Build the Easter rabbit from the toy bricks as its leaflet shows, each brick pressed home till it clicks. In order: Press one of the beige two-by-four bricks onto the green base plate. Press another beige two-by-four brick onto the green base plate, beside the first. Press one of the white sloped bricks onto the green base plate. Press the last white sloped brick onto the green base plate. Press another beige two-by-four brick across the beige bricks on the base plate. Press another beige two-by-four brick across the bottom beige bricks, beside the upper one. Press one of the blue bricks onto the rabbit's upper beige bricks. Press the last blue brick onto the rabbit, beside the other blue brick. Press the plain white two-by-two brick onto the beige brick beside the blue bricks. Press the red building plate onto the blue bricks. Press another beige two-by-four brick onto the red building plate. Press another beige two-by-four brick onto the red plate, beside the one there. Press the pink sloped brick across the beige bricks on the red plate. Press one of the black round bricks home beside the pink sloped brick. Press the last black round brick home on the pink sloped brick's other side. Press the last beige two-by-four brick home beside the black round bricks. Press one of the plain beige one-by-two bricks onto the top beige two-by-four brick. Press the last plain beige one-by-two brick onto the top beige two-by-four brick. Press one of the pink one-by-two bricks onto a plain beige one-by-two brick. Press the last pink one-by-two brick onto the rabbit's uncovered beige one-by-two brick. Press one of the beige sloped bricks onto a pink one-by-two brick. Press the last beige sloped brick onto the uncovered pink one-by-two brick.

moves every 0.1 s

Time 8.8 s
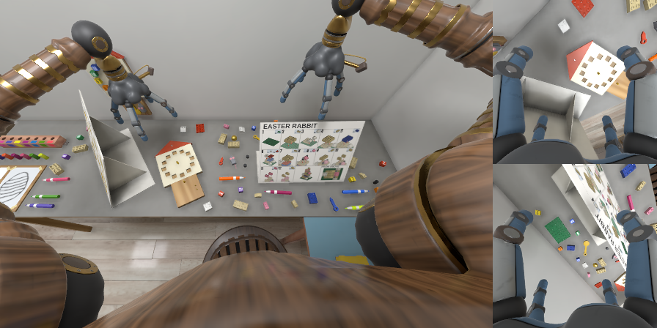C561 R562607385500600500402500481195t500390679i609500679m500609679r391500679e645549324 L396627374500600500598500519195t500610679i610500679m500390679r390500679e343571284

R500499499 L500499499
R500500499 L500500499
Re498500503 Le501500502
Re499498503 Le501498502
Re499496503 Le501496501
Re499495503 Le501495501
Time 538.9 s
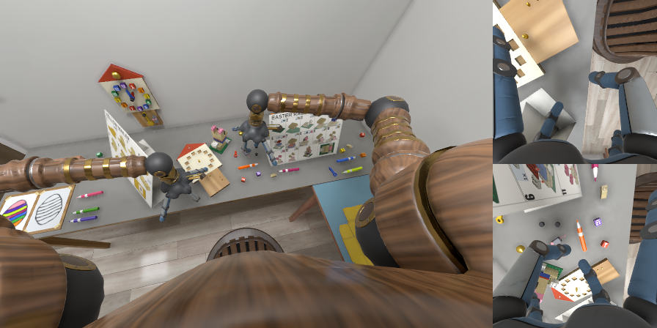C561 R509674369497600500431498427028t500476679i646500657m500524679r357500660e612595347 L430689313500600500585500447080t500549679i643500660m500450679r354500658e340582274

R517510487500483500500
R517511487500483499500
R517511487501483499500
R517511487501482499500
R517512488500483499500
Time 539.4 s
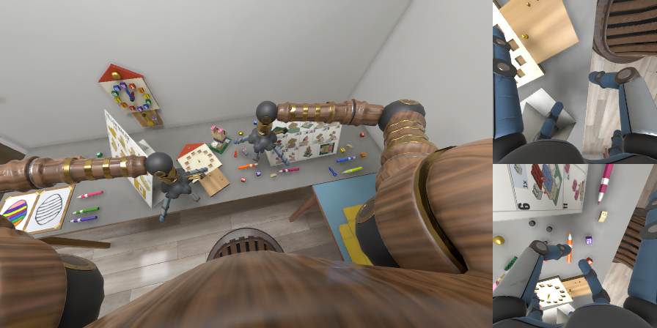C561 R518680363498600500460500408028t500476679i646500657m500524679r357500660e621594342 L430689313500600500585500447080t500549679i643500660m500450679r354500658e340582274

R516512487500483500500
R517512488500483500500
R517512488500483499500e509493495
R516512488500483499500e508492496
R516513487500483499500
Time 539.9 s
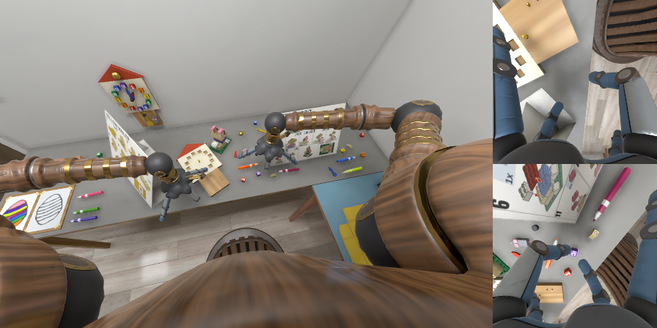C561 R527687357499600500493500400028t500476679i646500657m500524679r357500660e627591338 L430689313500600500585500447080t500549679i643500660m500450679r354500658e340583275

R517515487500484499500
R518515487500485500500
R517516487500489500500
R515516489500495500500
R508516493500498500500
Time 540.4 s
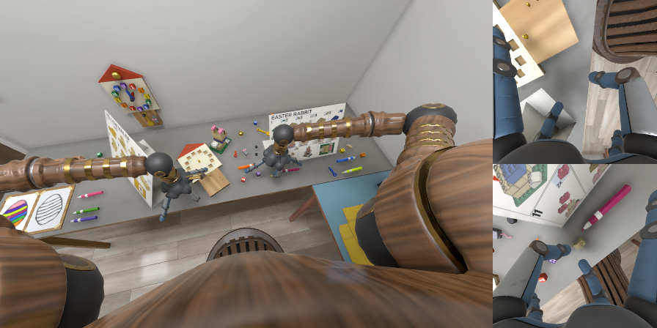C561 R537697350500600500516500401028t500476679i646500657m500524679r357500660e633591333 L430689313500600500585500447080t500549679i643500660m500450679r354500658e340583275

R504514497
R501508499
hold
hold
hold
hold
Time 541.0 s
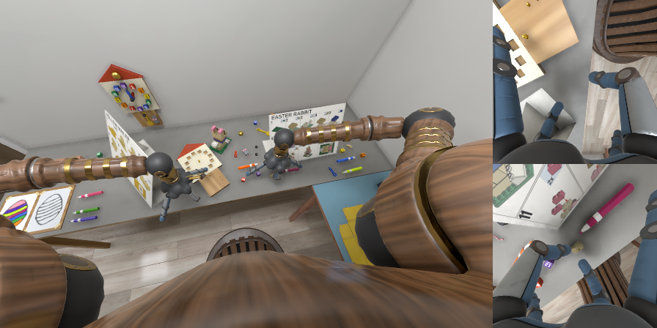C561 R538701350500600500517500401028t500476679i646500657m500524679r357500660e633593333 L430689313500600500585500447080t500549679i643500660m500450679r354500658e340583275

hold
R499499499
hold
hold
hold
R500500499
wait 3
R503505498500501500500
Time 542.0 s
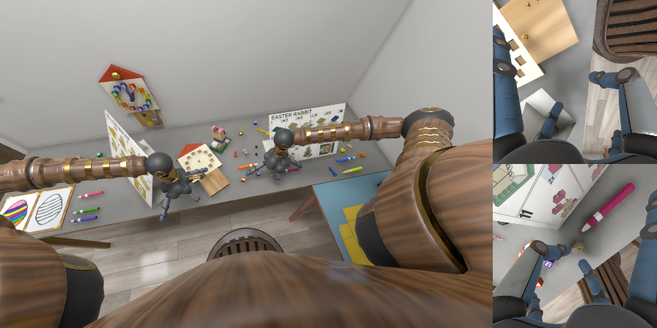C561 R537701350500600500517500401028t500476679i646500657m500524679r357500660e633593333 L430689313500600500585500447080t500549679i643500660m500450679r354500658e340583275

R506511497500502500500
R505515497
R502515499501501500500
R500513500
R500510499
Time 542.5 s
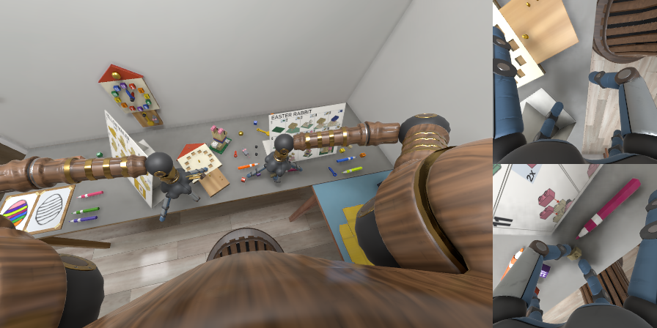C561 R539708349500600500514500401028t500476679i646500657m500524679r357500660e633597331 L430689313500600500585500447080t500549679i643500660m500450679r354500658e340583275

R500505499
hold
hold
Rt500504500m500495500r497500498
hold
Rt500504500m500494499
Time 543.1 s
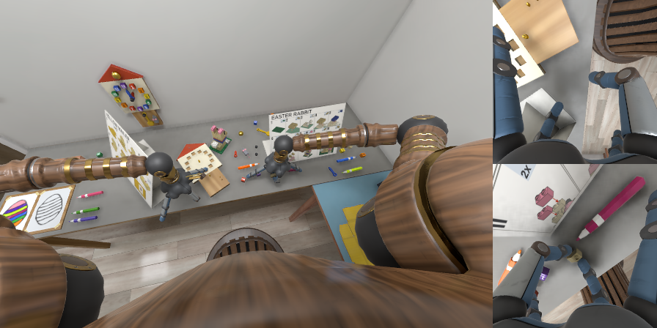C561 R539710349500600500514500401022t500479679i646500657m500521679r355500659e633598331 L430689313500600500585500447080t500549679i643500660m500450679r354500658e340583275

Rt500504500m500494499
Rt500504500m500495500
Rt500504500m500495500
Rt500501500m500499500
Rt500503498i498500502m500495497r501500501
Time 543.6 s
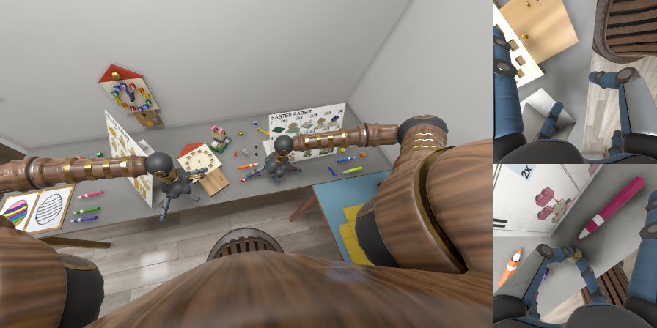C561 R539710349500600500514500401013t500483679i646500657m500515679r354500657e633598331 L430689313500600500585500447080t500549679i643500660m500450679r354500658e340583275

Rt500506496i493500506m500491494r506500505
Rt500508495i493500506m500488493r508500506
Ri492500506m500489494r508500506
Ri492500506r508500506
Ri492500506r508500505
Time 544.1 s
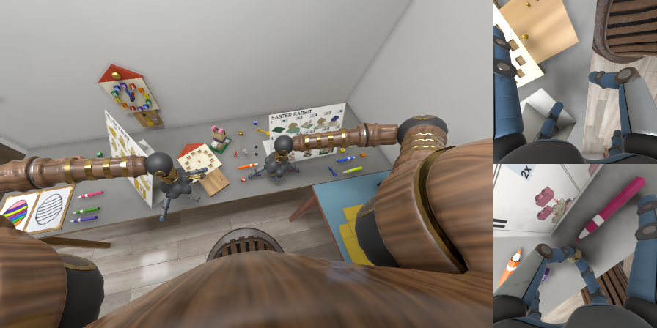C561 R539710349500600500514500401011t500484678i635500666m500514678r365500666e633598331 L430689313500600500585500447080t500549679i643500660m500450679r354500658e340583275

Ri492500505r508500505
Ri492500505r508500505
Ri492500505r507500504
Ri492500505r507500504
Ri492500504r507500504
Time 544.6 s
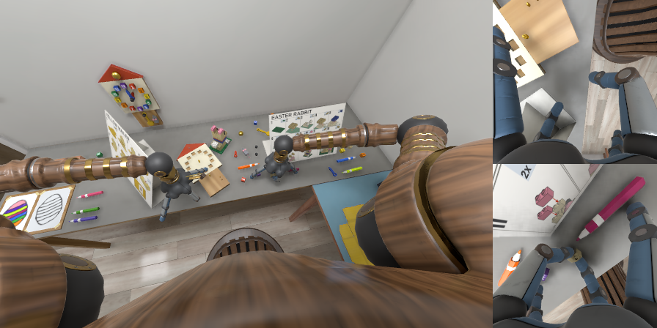C561 R539710349500600500514500401011t500484678i624500673m500514678r375500672e633598331 L430689313500600500585500447080t500549679i643500660m500450679r354500658e340583275

hold
Ri496500502r506500503
Rt500507497i496500502r505500503
hold
hold
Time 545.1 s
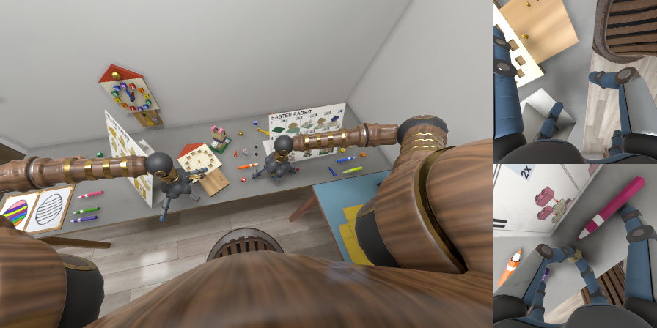C561 R539710349500600500514500401011t500484678i616500677m500514678r383500677e633598331 L430689313500600500585500447080t500549679i643500660m500450679r354500658e340583275

R500496499
R500488499
R497480501500501500500
R492475504
R486473509500505500500
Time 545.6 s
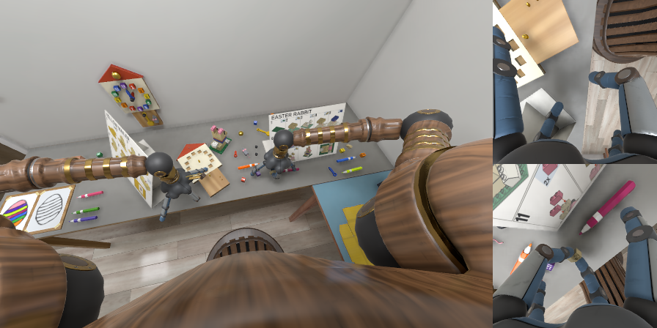C561 R537702350500600500513500401011t500484678i616500677m500514678r384500677e633594332 L430689313500600500585500447080t500549679i643500660m500450679r354500658e340583275

R480473514500511500500
R477476514499515500500
R478480513500517500500
R481482512500518500500
R482483512500518500500
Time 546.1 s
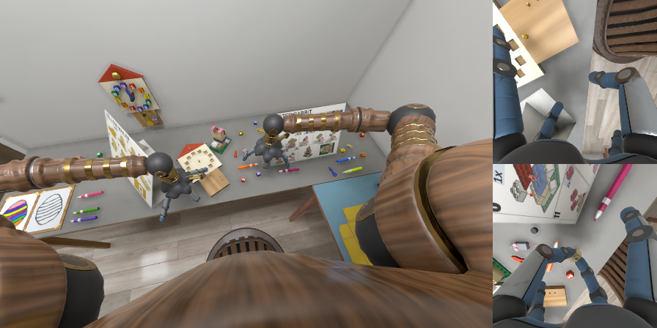C561 R525688358500600500481500402011t500484678i616500677m500514678r384500677e625595338 L430689313500600500585500447080t500549679i643500660m500450679r354500658e340583275

R481484512500517500500
R481485513501517500500
R480484512501518500500
R480484512500518500500
R480485513500518500500
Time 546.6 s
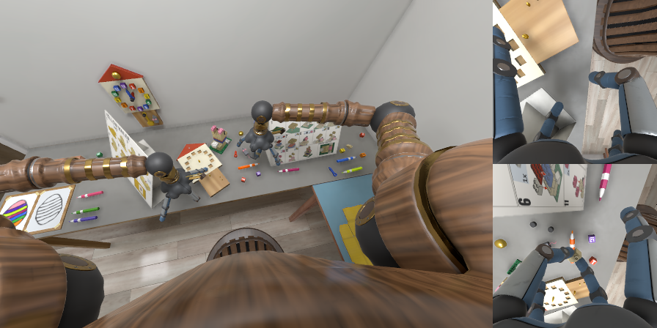C561 R515681365501600500452500412011t500484678i616500677m500514678r384500677e616597344 L430689313500600500585500447080t500549679i643500660m500450679r354500658e340583275

R480486513501517500500
R480486513501517500500
R480487513500518501500e478499512
R479487513500518501500e478498512
R479487514501517500500e477501511
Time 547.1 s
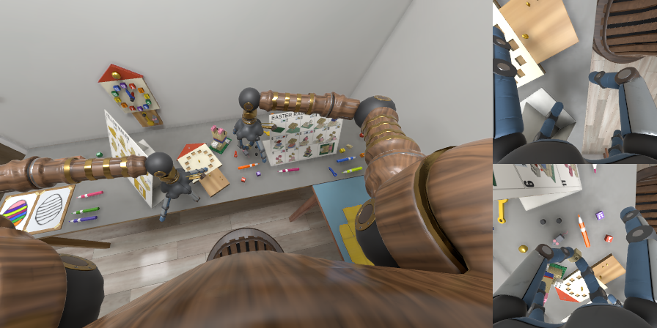C561 R502672373500600500422500437011t500484678i616500677m500514678r384500677e605597350 L430689313500600500585500447080t500549679i643500660m500450679r354500658e340582274

R479489514501517500500e476502510
R479490514501518500500e477502509
R479490514501518500500e476500509
R478491514500517501500e475499509
R478492514500517501500
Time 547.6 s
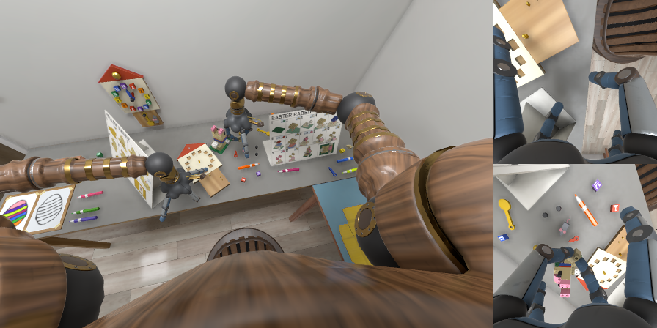C561 R489668382500600500406500467011t500484678i616500677m500514678r384500677e591597355 L430689313500600500585500447080t500549679i643500660m500450679r354500658e340583274

R478492514501518500500
R478493515501518500500
R478495515501517500500
R478496515501517501500
R478496514501518501500
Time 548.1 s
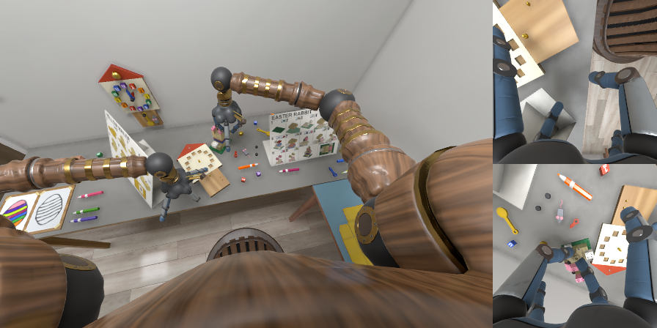C561 R476665390501600500400501501011t500484678i616500677m500514678r384500677e577598359 L430689313500600500585500447080t500549679i643500660m500450679r354500658e340583274

R478496514501518500500
R478497515501517500500e472496505
R478498516501518501500e472496504
R478498515501518501500e471497503
R477499515501516501500
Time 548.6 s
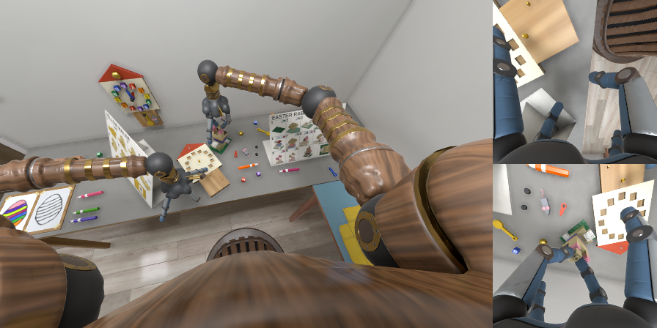C561 R463664399501600500407501536011t500484678i616500677m500514678r384500677e562596361 L430689313500600500585500447080t500549679i643500660m500450679r354500658e340582274

R475499517501513501500
R477501516501509500500
R481505512501505500500
R488508508
R496511503
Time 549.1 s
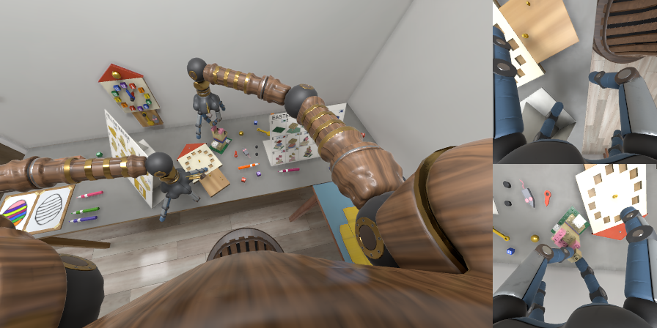C561 R453667406501600500412501547011t500484678i616500677m500514678r384500677e547595360 L430689312500600500585500447080t500549679i643500660m500450679r354500658e341582274

R501509500
hold
hold
hold
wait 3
R502499499
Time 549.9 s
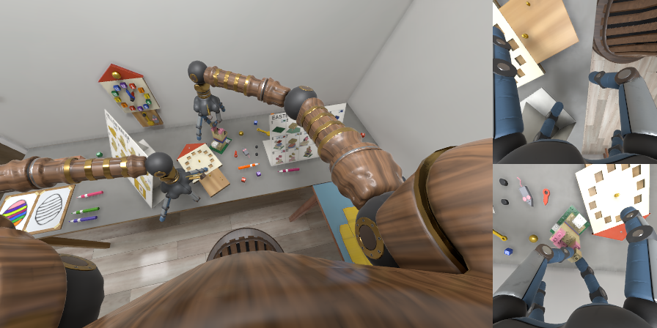C561 R452669406501600500412500547011t500484678i616500677m500514678r384500677e546596360 L430689312500600500585500447080t500549679i643500660m500450679r354500658e340582274

hold
R502499499
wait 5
R501502499499501501500
R501505499499501502500
R501506499499501502500
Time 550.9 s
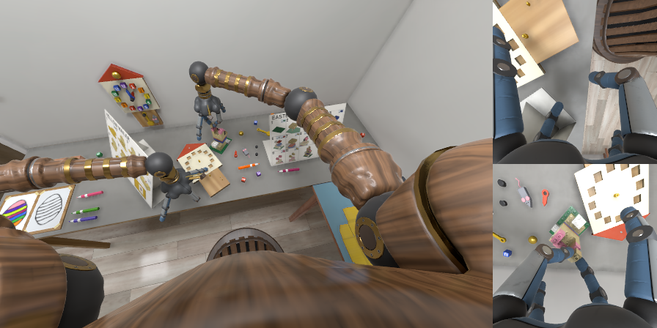C561 R452670406499600499412500547011t500484678i616500677m500514678r384500677e547597359 L430689313500600500585500447080t500549679i643500660m500450679r354500658e340582274

R501504500
R501502500500500500500
R501501499
R501502499t500508496m500490495
R502502499
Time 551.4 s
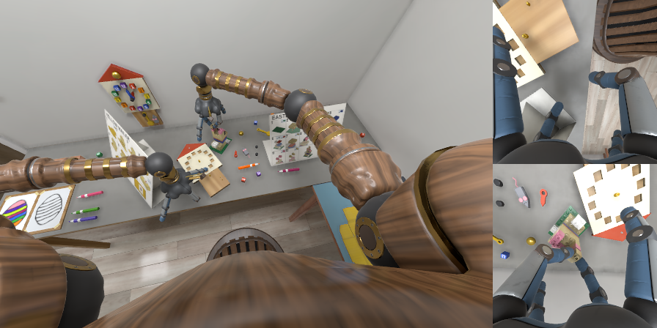C561 R452672406499600499412500548011t500484678i616500677m500514678r384500677e547598359 L430689313500600500585500447080t500549679i643500660m500450679r354500658e340582274

R502504499
R501505499e496499500
R501506499
R501505499
R502505499
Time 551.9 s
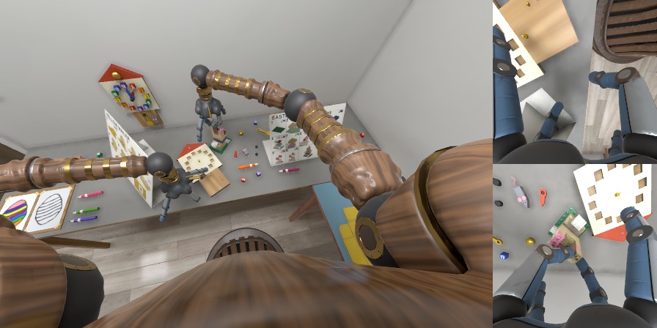C561 R452673406499600499412499548010t500485678i616500677m500515678r384500677e546598359 L430689313500600500585500447080t500549679i643500660m500450679r354500658e340582275

R501505499
R501506499
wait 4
R501502499
R501499499t500505497m500492496
Rt500502499m500497499
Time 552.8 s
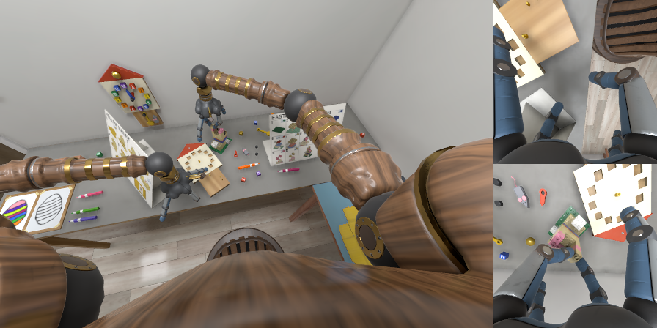C561 R452673406499600499412499548011t500484678i616500677m500515678r384500677e546598359 L430689313500600500585500447080t500549679i643500660m500450679r354500658e340582275

Rt500500499m500501500
Rt500499500
Rt500499500m500502500
Rt500498500m500502500
Rt500496500m500504500
hold
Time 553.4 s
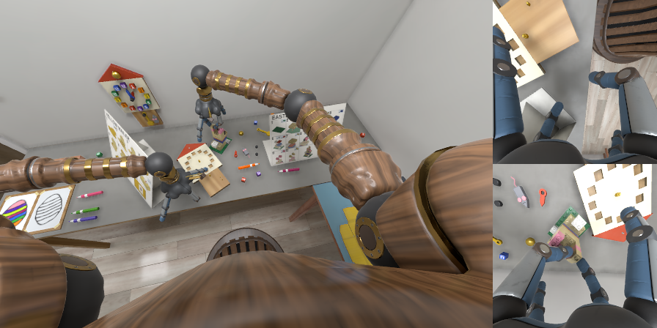C561 R452673406499600499412500548019t500480678i616500677m500518678r384500677e547598359 L430689313500600500585500447080t500549679i643500660m500450679r354500658e340582274

Ri513500493m500503500r488500494
Ri517500491m500502500r483500491
R502497499i521500487m500502500r480500487
R502491499i516500489r485500490
R502483499t500497500i512500490m500503500r487500490
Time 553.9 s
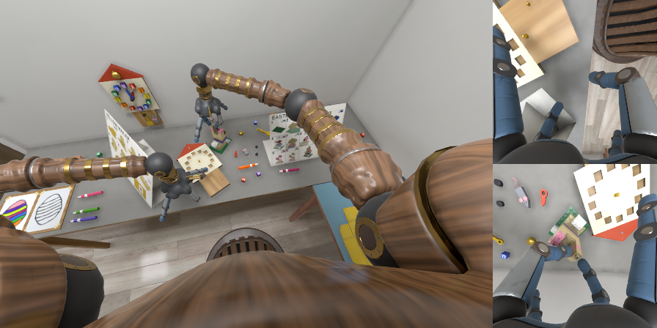C561 R453672406499600499412499548023t500479678i637500665m500521678r363500665e547598359 L430689312500600500585500447080t500549679i643500660m500450679r354500658e340582274

R509477499i508500493r492500493
R518475499t500498501r496500496
R531475499r495500496e527491504
R541476499i502500499r495500496e536492503
R549478499r496500496e541495500
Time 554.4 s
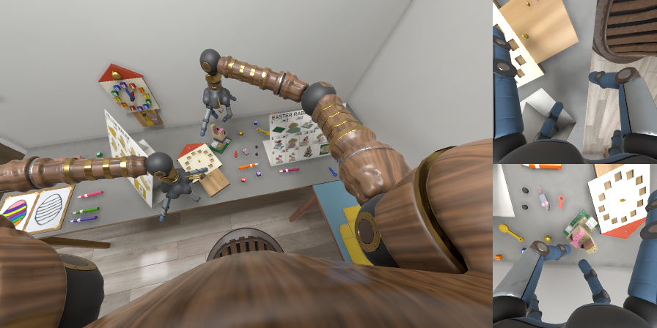C561 R467658406498600500412499548028t500476679i646500657m500524678r354500658e561593361 L430689312501600500585500447080t500549679i643500660m500450679r354500658e340582274

R551480499e542496498
R552481499r498500498e542496496
R553483499r497500497e543497493
R553483499e541495492
R553484498r496500496
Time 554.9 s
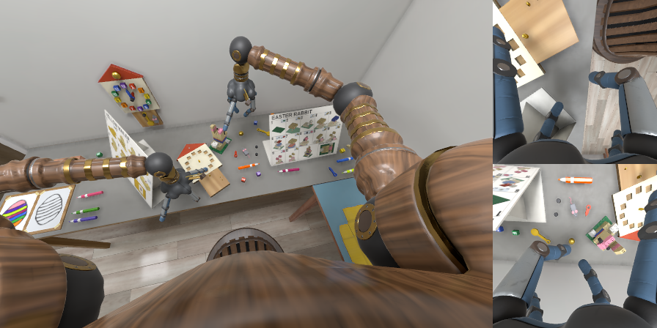C561 R496648406498600500412499548028t500476679i646500657m500524678r357500661e586591358 L430689312500600500585500447080t500549679i643500660m500450679r354500658e340582274

R554485498499498500500
R554486499499496500500
R554487499499495500500r497500497e538494485
R554488498499493500500e540482485
R555489498499491500500e540477484
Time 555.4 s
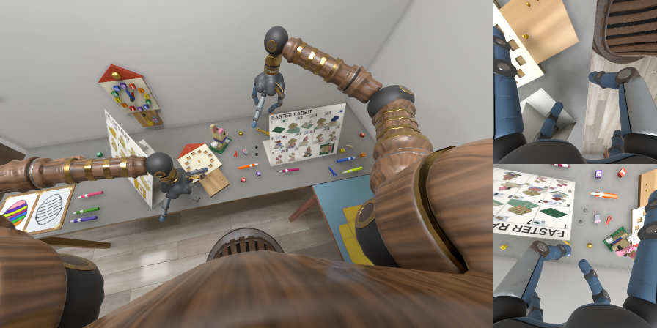C561 R525641406497600499408498538028t500476679i646500657m500524678r358500661e610588350 L430689313500600500585500447080t500549679i643500660m500450679r354500658e340583274

R554490497500491500500r497500497e538483481
R554492498500491500500e534492479
R554493498499491501500r497500497e531495478
R554496498499491501500r497500497
R554498498500491500500r497500497
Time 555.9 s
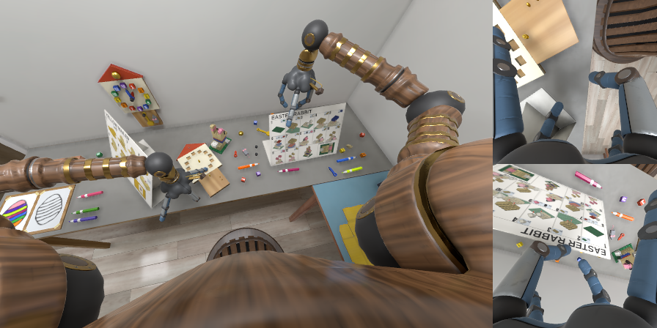C561 R556638406496600498402496521028t500476679i646500657m500524678r360500663e631583337 L430689313500600500585500447080t500549679i643500660m500450679r354500658e339582274

R554502499500491500500r497500497
R554504499500491500500r494500494e522500477
R553507498500491500500e521498477
R553508498500491500500e519501477
R553510497500491501500e517504477
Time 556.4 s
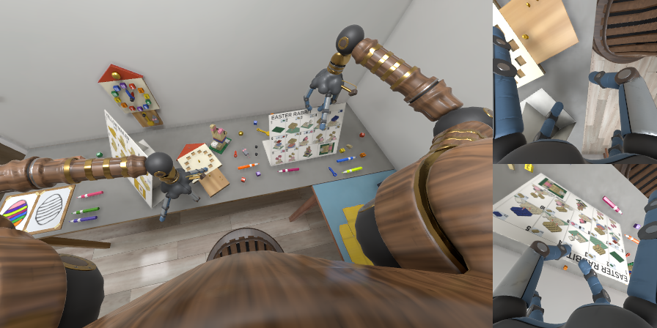C561 R586641407495600497400495503028t500476679i646500657m500524678r360500663e645583323 L430689313500600500585500447080t500549679i643500660m500450679r354500658e339582274

R553510496500491501500e515502479
R552510496500491500500e513502480
R552511496501491500500e512502481
R552511495501491500500e511502482
R552510494501491500500e509502484
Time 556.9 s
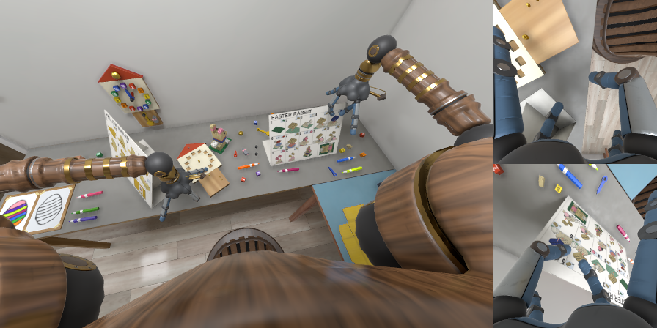C561 R615648405493600496401493485028t500476679i646500657m500524678r360500663e653585310 L430689313500600500585500447080t500549679i643500660m500450679r354500658e339582274

R551511494501491500500e508501485
R551512494501491500500e506501489
R550514494500491500500e504503490
R550517494500491500500e503502492
R547522495501491501500
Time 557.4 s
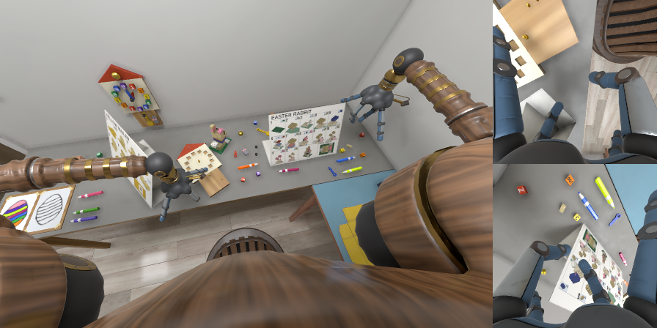C561 R644657403492600495406491467028t500476679i646500657m500524678r360500663e657586303 L430689313500600500585500447080t500549679i643500660m500450679r354500658e339583275

R544527495501491501500
R537535495501491500500
R528541497501491499500
R516544498501492499500
R506543499501494500500
